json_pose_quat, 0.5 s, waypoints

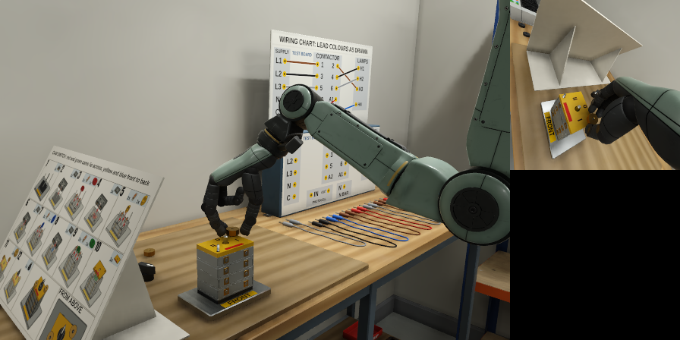R 463 261 141, 1 0 -100, 48 88 0, 25, tips 19 34 149, 31 78 150, 8 78 150, -13 49 79. Base. Camera -262 517 399, 91 -37 -19, -38 -93 2
{"arm": {"position": [0.463, 0.261, 0.141], "rotation": [0.003, 0.246, 0.969, 0.001], "gripper": 0.025, "thumb": [0.019, 0.034, 0.149], "index": [0.031, 0.078, 0.150], "middle": [0.008, 0.078, 0.150], "ring": [-0.013, 0.049, 0.079]}, "base": [0.000, 0.000, 0.000]}

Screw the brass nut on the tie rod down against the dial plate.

{"arm": {"position": [0.464, 0.261, 0.141], "rotation": [0.001, -0.141, 0.990, -0.002], "gripper": 0.013, "thumb": [0.020, 0.045, 0.147], "index": [0.030, 0.073, 0.149], "middle": [0.008, 0.073, 0.149], "ring": [-0.013, 0.049, 0.076]}}
